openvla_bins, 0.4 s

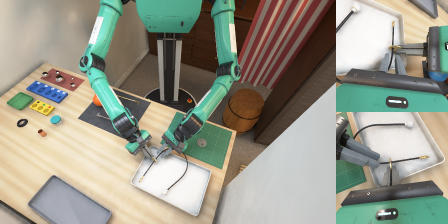R -83 207 842, 49 76 42, -61 65 -46, 3. L -30 191 838, -64 67 38, -73 -68 -1, 17. Base. Camera 842, 0 -58 -81

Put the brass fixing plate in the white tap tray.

130 127 130 108 115 138 0 148 98 107 128 128 128 39 128 128 128
